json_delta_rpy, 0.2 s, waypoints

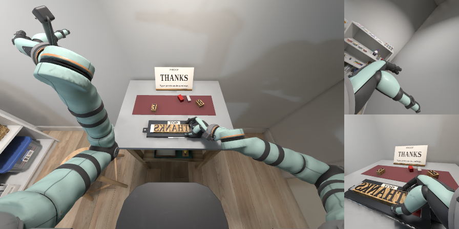R 412 -63 27, 0 74 -67, 100 0 -1, 22, tips 12 16 104, 12 64 106, 6 38 53. L 512 333 370, 98 21 -3, 21 -98 0, 81, tips 13 10 103, 18 -89 104, 3 -89 105. Base. Head 0 45. Camera 169 -1 501, 56 0 -83, 0 -100 0

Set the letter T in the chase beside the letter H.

{"right": {"position": {"x": -0.1, "y": 1.2, "z": 0.1}, "rotation": {"roll": 0.1, "pitch": 0.0, "yaw": 0.1}, "grip": 0.29, "thumb": {"thumb_x": 0.0, "thumb_y": -1.1, "thumb_z": 0.0}, "index": {"index_x": 0.0, "index_y": 1.5, "index_z": 0.0}, "middle": {"middle_x": 0.0, "middle_y": 0.0, "middle_z": -0.1}}, "left": {"position": {"x": 0.1, "y": 0.5, "z": -0.2}}, "base": {"forward": -0.1, "left": 0.1, "turn_left": 0.0}, "head": {"pan": 0.1, "tilt": 0.0}}
